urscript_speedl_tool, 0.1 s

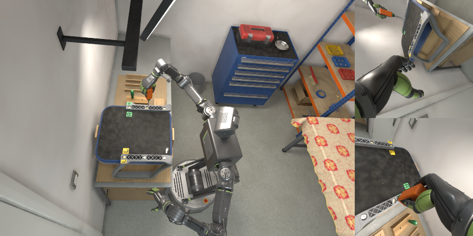R -31 1238 965, -1 100 5, -78 2 -63, 34, tips 24 23 124, 19 73 125, 3 70 125, -12 65 122, -27 68 109. L 38 1320 266, -58 81 -9, 13 -1 -99, 73, tips 15 -3 125, 21 -91 126, 4 -91 125, -13 -91 122, -27 -92 108. Base. Camera 2486, 11 84 53, 99 -13 0

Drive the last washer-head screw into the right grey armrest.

speedl(in_tool([0.079, -0.125, -0.024, 0.03, 0.02, 0.68]), a=5) # right
rq_move(205) # right
set_thumb([0.000, 0.000, 0.000]) # right
set_index([0.000, 0.000, 0.000]) # right
set_middle([0.000, 0.000, 0.000]) # right
set_ring([0.000, 0.000, 0.000]) # right
set_little([0.000, 0.000, 0.000]) # right
speedl(in_tool([0.000, 0.000, 0.000, 0.00, 0.00, 0.00]), a=5) # left
rq_move(61) # left
set_thumb([0.000, 0.000, 0.000]) # left
set_index([0.000, 0.000, 0.000]) # left
set_middle([0.000, 0.000, 0.000]) # left
set_ring([0.000, 0.000, 0.000]) # left
set_little([0.000, 0.000, 0.000]) # left
set_base([0.000, 0.000, 0.00])
